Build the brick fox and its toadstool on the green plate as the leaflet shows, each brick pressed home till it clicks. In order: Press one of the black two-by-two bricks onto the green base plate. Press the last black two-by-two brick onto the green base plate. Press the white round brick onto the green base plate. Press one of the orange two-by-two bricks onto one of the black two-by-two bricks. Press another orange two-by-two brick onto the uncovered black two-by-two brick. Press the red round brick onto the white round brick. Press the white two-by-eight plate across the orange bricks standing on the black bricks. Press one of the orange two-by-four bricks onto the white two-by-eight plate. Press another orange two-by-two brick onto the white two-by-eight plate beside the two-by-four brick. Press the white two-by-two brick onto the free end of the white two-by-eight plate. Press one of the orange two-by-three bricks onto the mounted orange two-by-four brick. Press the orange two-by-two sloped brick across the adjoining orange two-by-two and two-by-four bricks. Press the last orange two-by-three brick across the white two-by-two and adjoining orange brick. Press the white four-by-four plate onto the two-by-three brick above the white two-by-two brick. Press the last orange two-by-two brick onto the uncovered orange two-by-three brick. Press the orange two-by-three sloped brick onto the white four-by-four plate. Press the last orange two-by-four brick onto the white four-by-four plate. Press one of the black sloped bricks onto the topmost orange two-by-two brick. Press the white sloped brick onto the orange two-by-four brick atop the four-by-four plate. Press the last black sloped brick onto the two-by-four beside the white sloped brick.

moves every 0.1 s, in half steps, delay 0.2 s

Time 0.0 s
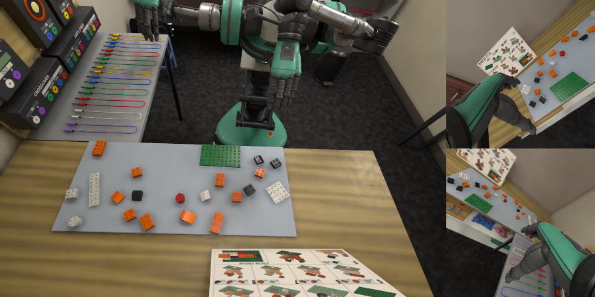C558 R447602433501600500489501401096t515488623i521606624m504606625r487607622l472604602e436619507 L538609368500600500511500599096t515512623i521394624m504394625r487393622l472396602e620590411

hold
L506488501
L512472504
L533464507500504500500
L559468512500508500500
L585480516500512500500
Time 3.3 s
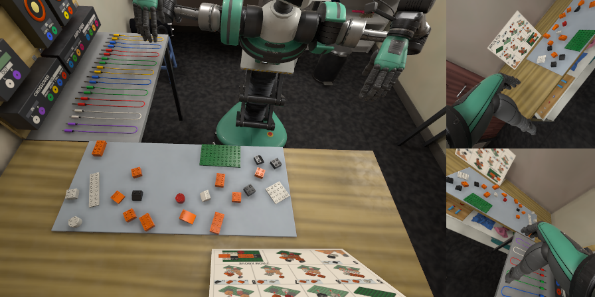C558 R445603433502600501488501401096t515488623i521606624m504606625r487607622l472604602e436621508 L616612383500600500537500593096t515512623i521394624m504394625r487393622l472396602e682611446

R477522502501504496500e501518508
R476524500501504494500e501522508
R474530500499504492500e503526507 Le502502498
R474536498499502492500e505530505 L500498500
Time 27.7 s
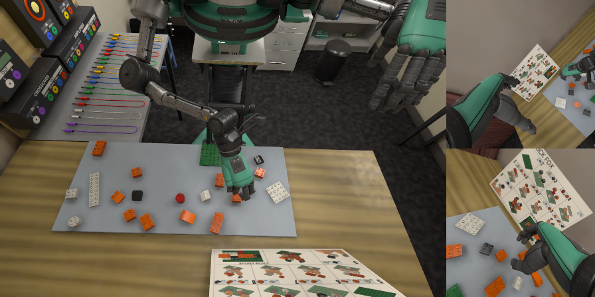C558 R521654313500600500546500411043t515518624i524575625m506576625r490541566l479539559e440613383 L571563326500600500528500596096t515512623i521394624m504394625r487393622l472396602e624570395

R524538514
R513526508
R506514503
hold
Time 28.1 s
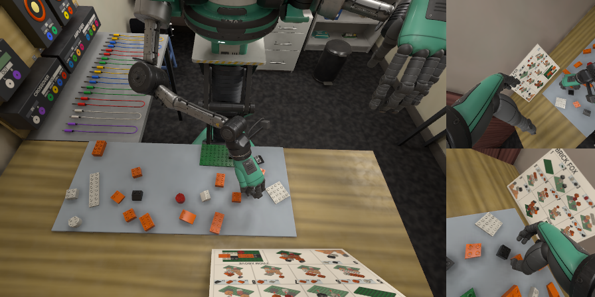C558 R528664317500600500554501416043t515518624i524575625m506576625r490541566l479539559e444616384 L571563326500600500528500596096t515512623i521394624m504394625r487393622l472396602e624570395

hold
R500500500
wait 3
R501520504498498500500
R505542507
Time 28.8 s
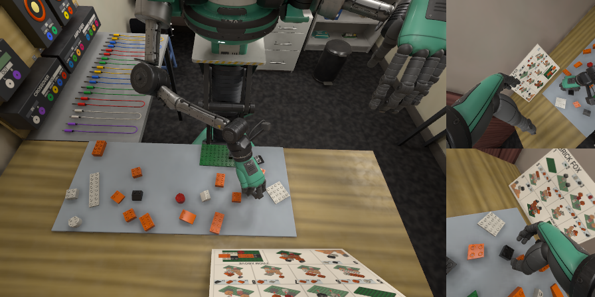C558 R528665317500600500553500415043t515518624i524575625m506576625r490541566l479539559e444616384 L571563326500600500528500596096t515512623i521394624m504394625r487393622l472396602e624570395

R505550509
R503542505
R502532502
R500520500
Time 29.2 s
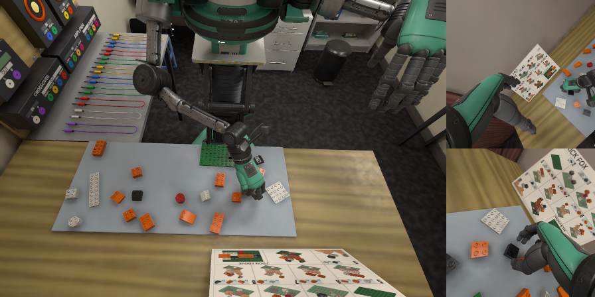C558 R529673318500600499554500416043t515518624i524575625m506576625r490541566l479539559e446619386 L571563326500600500528500596096t515512623i521394624m504394625r487393622l472396602e624570395

R498508500
R500502500
hold
hold
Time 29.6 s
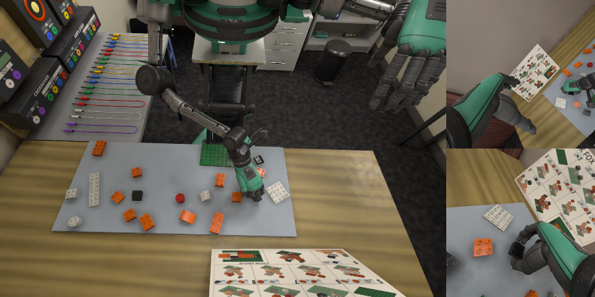C558 R529677318500600499554500416043t515518624i524575625m506576625r490541566l479539559e446619387 L571563326500600500528500596096t515512623i521394624m504394625r487393622l472396602e624570395

R500500500t500502500i500497500m500498500
Rt500505500i500495500m500495500
hold
R500500500i500495500m500495500
Rt500503500i500495500m500495500
Rt500503500i500495500m500495500
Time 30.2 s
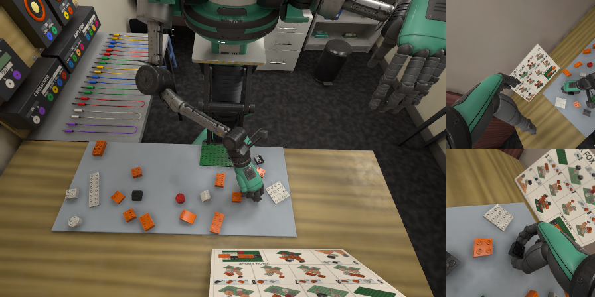C558 R529677318500600499554499416034t515522624i524570625m506571625r490541566l479539559e447619387 L571563326500600500528500596096t515512623i521394624m504394625r487393622l472396602e624570395

Rt500503500i500495500m500495500
R498494502t499500500i500499500m500499500
R495478505t500509499i499496499m500497499r500500499l500500499
R490462511500504500500t501518496i499493498m500493497r500500497l500500497e476494496
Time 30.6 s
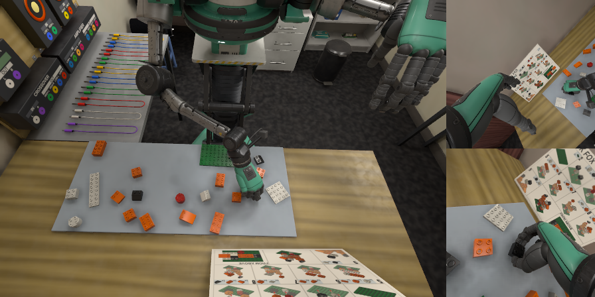C558 R529677318500600499554499416029t515522624i524566626m506567626r490541566l479539559e446619387 L571563326500600500528500596096t515512623i521394624m504394625r487393622l472396602e624570395

R474454524500514500500t502524493i499490497m500490496l501500497
R459456542500526500500t502522494r500500497
R439466561500532500500t502523493i498487496m499488495r500500497l501501498
R427478573500534500500l501501498
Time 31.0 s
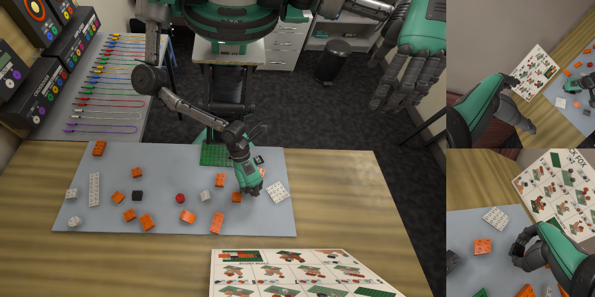C558 R526669322500600499548499413026t515525624i524566625m507567625r490540563l479539557e439620389 L571563326500600500528500596096t515512623i521394624m504394625r487393622l472396602e624570395

R420488580502534500500r500500497l500500498
R422492583502532500500m499488496r500500497l500500498
R422496583502532500500e436506557
R422502579500534500500r500501497l500501498e440502557
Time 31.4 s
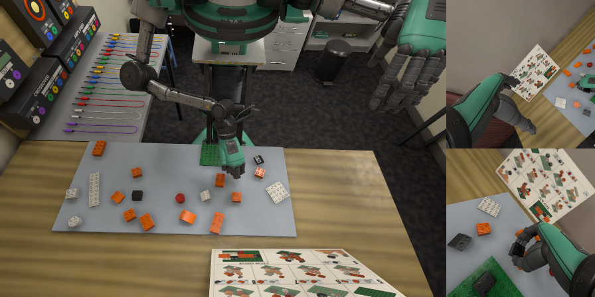C558 R509665339501600499524499403026t515525624i523566625m506566625r491540560l479540554e425624400 L571563326500600500528500596096t515512623i521394624m504394625r487393622l472396602e624570395

R432514568500534502500e455502553
R447524554502530502500
R466534535502520500500m500489496r499501499l500501499
R480540521502512500500
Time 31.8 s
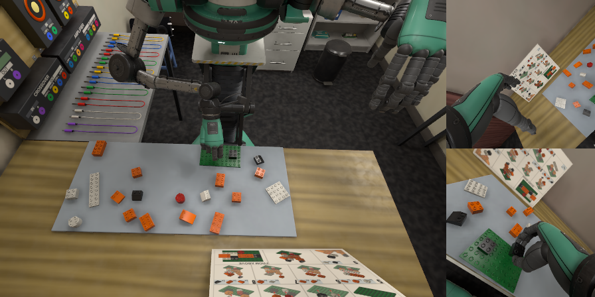C558 R496666352501600499503499400026t515525624i523566625m506566625r491541557l479541552e415624411 L571563326500600500528500596096t515512623i521394624m504394625r487393622l472396602e624570395

R490532511
R495518503r500501499
hold
R500502500
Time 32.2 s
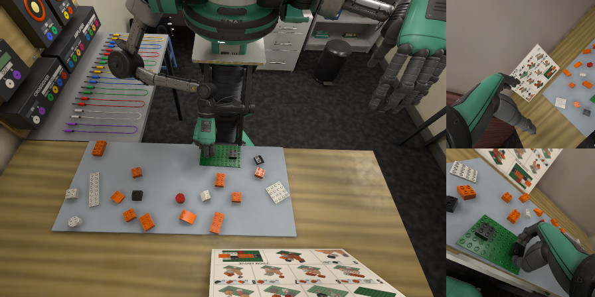C558 R492673356500600500495500400026t515525624i523566625m506566625r490542557l478541551e414625415 L571563326500600500528500596096t515512623i521394624m504394625r487393622l472396602e624570395

hold
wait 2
R499498496
R498498489502502502500
R497502491
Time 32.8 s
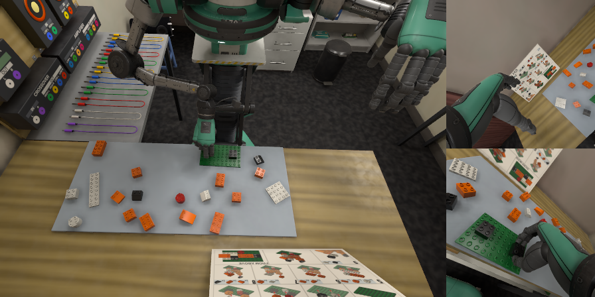C558 R492673356500600500495500400026t515525624i523566625m506566625r490543556l478541551e414625415 L571563326500600500528500596096t515512623i521394624m504394625r487393622l472396602e624570395

R499504496
R498504500
R498504500
R498506500
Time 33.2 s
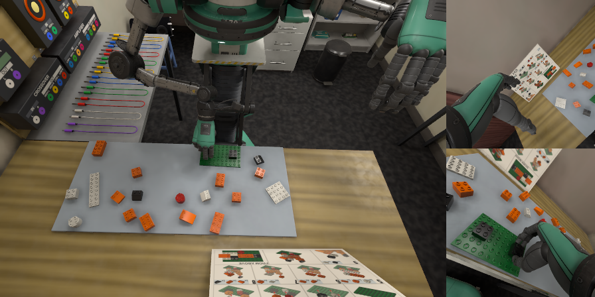C558 R492674354499600501495501400026t515525624i523566625m506566625r490543556l478541551e415625414 L571563326500600500528500596096t515512623i521394624m504394625r487393622l472396602e624570395

R498508500
hold
R498508500
hold
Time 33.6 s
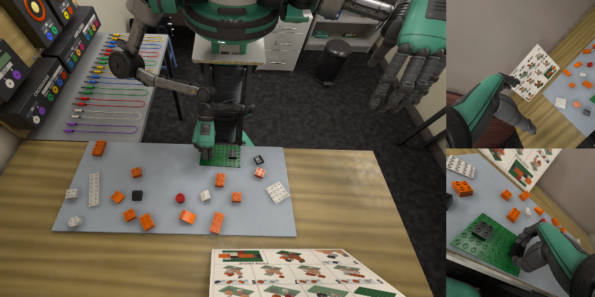C558 R491674354500600500495500400026t515524624i523565625m506565625r490543556l478541551e415625415 L571563327500600500528500596096t515512623i521394624m504394625r487393622l472396602e624570395

hold
R500500500t503529490i499487496m500488495
R500494498t503530490i499486496m500487495
R500494498
R500496498
R500500500
R500504500
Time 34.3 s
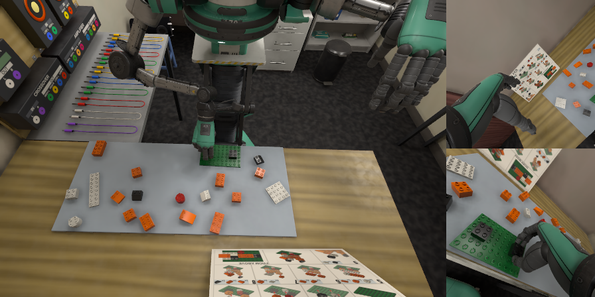C558 R491673354499600501494501400026t515525624i524565625m507566625r490543556l478541551e415625414 L571563326500600500528500596096t515512623i521394624m504394625r487393622l472396602e624570395

R498510500
R498516502
R498520502
R496526501
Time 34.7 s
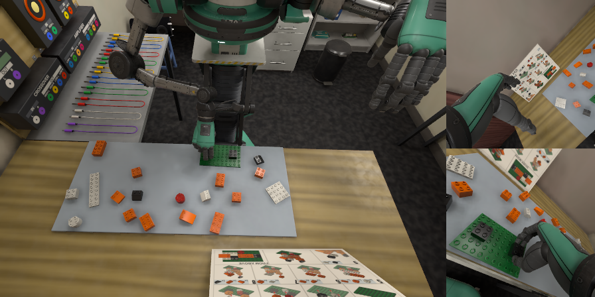C558 R491674354500600500495500400026t515524624i524565625m507565625r490543556l478541551e415625415 L571563327500600500528500596096t515512623i521394624m504394625r487393622l472396602e624570395

R495526503
hold
hold
hold
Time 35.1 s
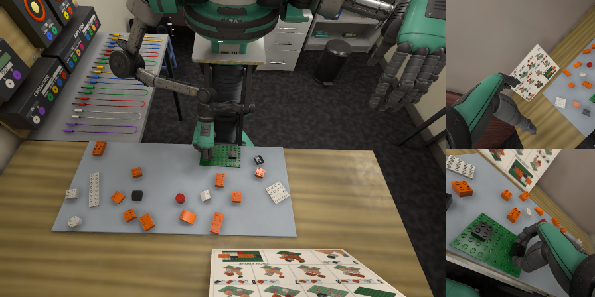C558 R492675354500600499495499400026t514524624i524565625m507565624r490543556l478541551e415626415 L571563327500600500528500596096t515512623i521394624m504394625r487393622l472396602e624570395

R498506502
R498494502
R498494500502502500500
R498496500500504500500
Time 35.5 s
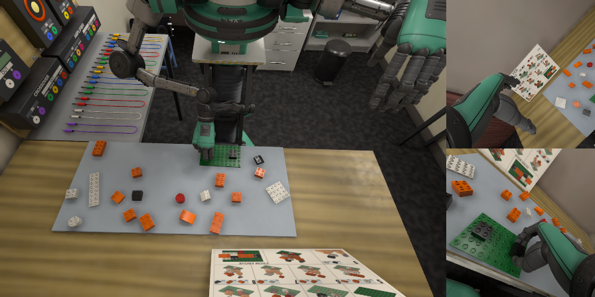C558 R491675354500600500495500400026t514525624i525565625m507566625r490543556l478541551e415626415 L571563327500600500528500596096t515512623i521394624m504394625r487393622l472396602e624570395

R500500502
R500504502
R498510502
R498516500
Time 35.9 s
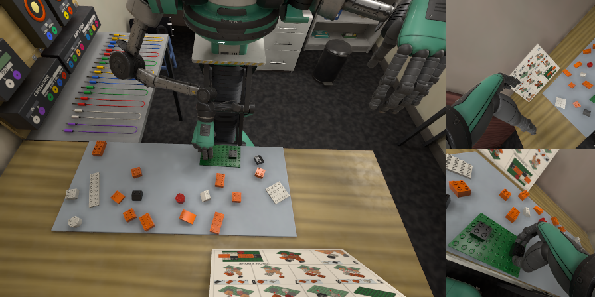C558 R491674354499600501493500400026t514525624i525565625m507566625r490543556l478541551e415626415 L571563326500600500528500596096t515512623i521394624m504394625r487393622l472396602e624570395

R498520502e498498500
R498522502
hold
R496518501
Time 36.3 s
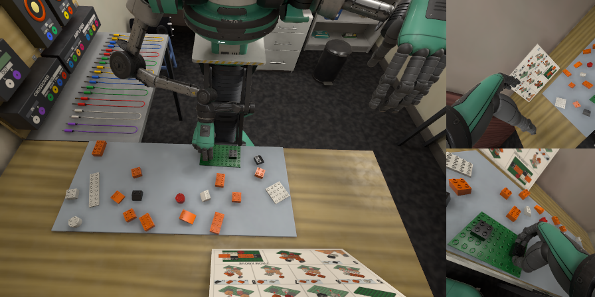C558 R491676354500600500493500400026t514524624i524565625m507565624r490543556l478541551e415626415 L571563327500600500528500596096t515512623i521394624m504394625r487393622l472396602e624570395

hold
hold
R498510502t502523494i498489497m499490497
R500504500t501508498i499496499m500496499
R500502500t500499500i500501500m500501500
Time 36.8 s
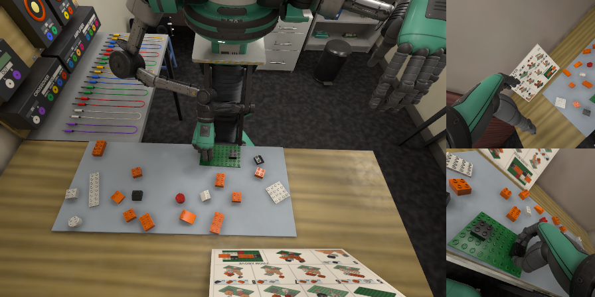C558 R491676354500600500493500400026t514524624i524565625m507565625r490543556l478541551e415626415 L571563327500600500528500596096t515512623i521394624m504394625r487393622l472396602e624570395

Rt500499500
R500500502t500499500i500502500m500502500
R498494502t500499500i500502500m500502500
R496476499t500495500i500507500m500506500r500499501l500499501
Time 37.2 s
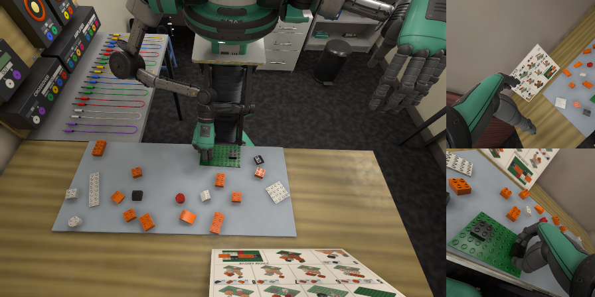C558 R491676354499600501493500400030t514522624i524566625m507567625r490543556l478541551e415626415 L571563326500600500528500596096t515512623i521394624m504394625r487393622l472396602e624570395

R491458494500502500500t501494500i500509500m500508500r500499504l500499504
R473446481500508500500t501497500l500499503
R452442470500512500500r500499507l501499506
R432448459500514500500i499501500e463468490
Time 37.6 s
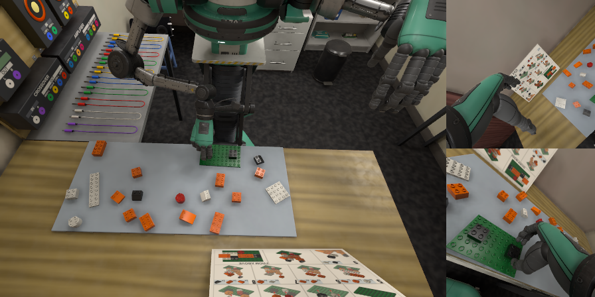C558 R488669353500600500490500400043t515517624i524575625m507575625r490541559l478540554e413624414 L571563326500600500528500596096t515512623i521394624m504394625r487393622l472396602e624570395

R417460450500516500500r500499505e456462495
R408474445500514500500l500500502e455462501
R406482442500512500500e459462505
R408490445500512500500e463464506
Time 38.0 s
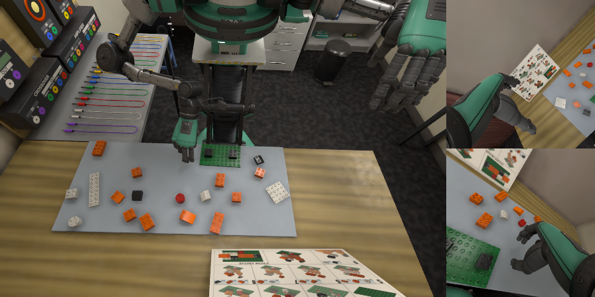C558 R472660343500600500480500402044t515517624i523576625m507576625r490540565l479540559e405617413 L571563326500600500528500596096t515512623i521394624m504394625r487393622l472396602e624570395

R408494445498510500500
R408500445498510500500
R406500442500510500500
R406500442500508500500
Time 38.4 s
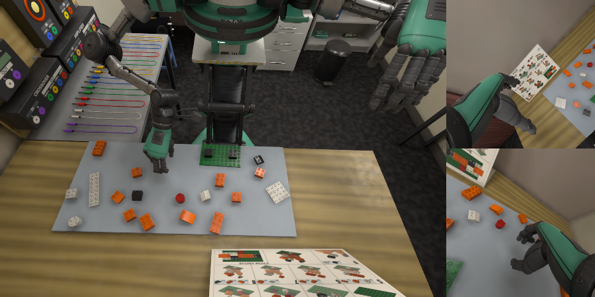C558 R450659329500600500472500404044t515517624i523576625m507576625r490540566l479540559e398610414 L571563326500600500528500596096t515512623i521394624m504394625r487393622l472396602e624570395

R406500444500508500500
R408502445498510500500
R408502445498510500500
R408502445500508500500
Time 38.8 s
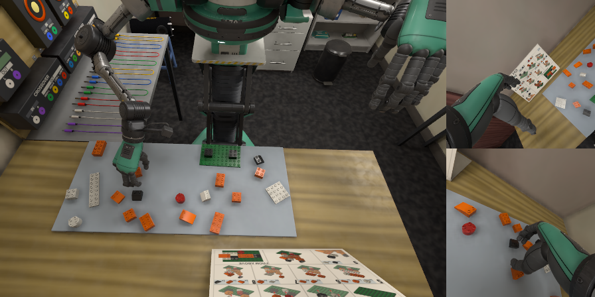C558 R433659318500600500466501406044t515517624i523576625m507576625r490540566l479540559e395606414 L571563326500600500528500596096t515512623i521394624m504394625r487393622l472396602e624570395

R408500445500508502500
R408502445498510502500e506490475
R408504445498512500500
R408506445500512500500
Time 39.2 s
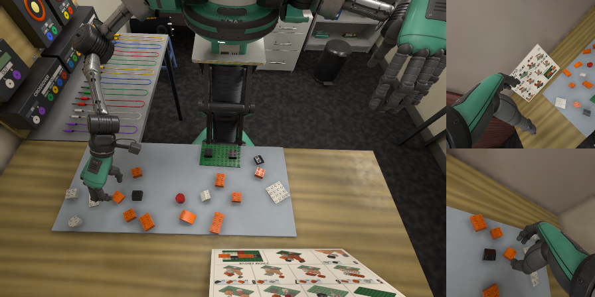C558 R413660306500600500460500408044t515517624i523576625m507576625r490540566l479540559e396604410 L571563326500600500528500596096t515512623i521394624m504394625r487393622l472396602e624570395

R412508445500512500500
R417510448500512502500
R426512454498512502500
R445516467498510502500
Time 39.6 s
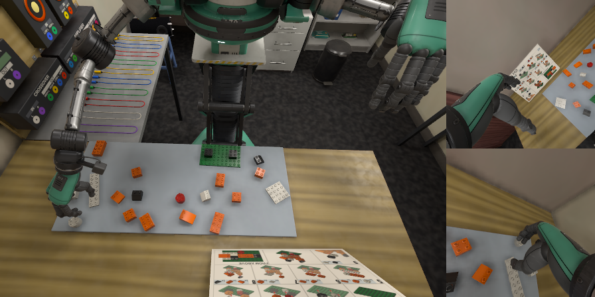C558 R394661295501600501452501412044t515517624i523576625m507576625r490540566l479540559e401603401 L571563326500600500528500596096t515512623i521394624m504394625r487393622l472396602e624570395

R461516478
R480514487
R491510494
R498506498
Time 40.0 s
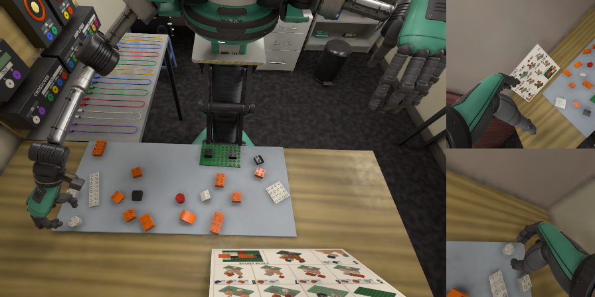C558 R385664289500600500448500414044t515517624i523576625m507576625r490540566l479540559e406602394 L571563326500600500528500596096t515512623i521394624m504394625r487393622l472396602e624569395

hold
hold
hold
hold
R503520494502492500500
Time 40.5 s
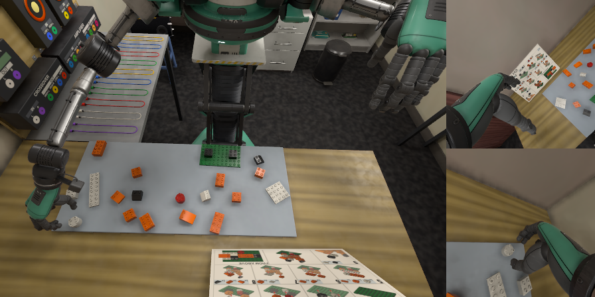C558 R385665289500600499449499414044t515517624i523576625m507576625r490540566l479540559e407603394 L571563326500600500528500596096t515512623i521394624m504394625r487393622l472396602e624569395

R504540490502486500500
R506550489502488500500
R503546492500494500500
R503534496
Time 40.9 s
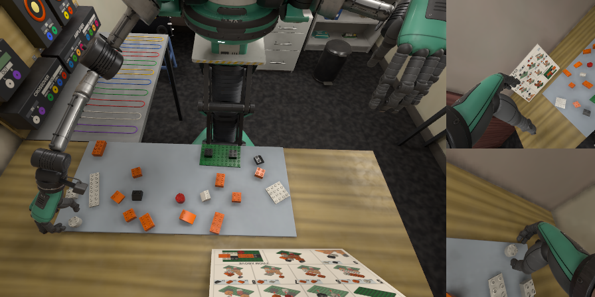C558 R385673287500600501455501411044t515517624i523576625m507576625r490540566l479540559e411603390 L571563326500600500528500596096t515512623i521394624m504394625r487393622l472396602e624570395

R500522500
R500510500
R500502500
hold
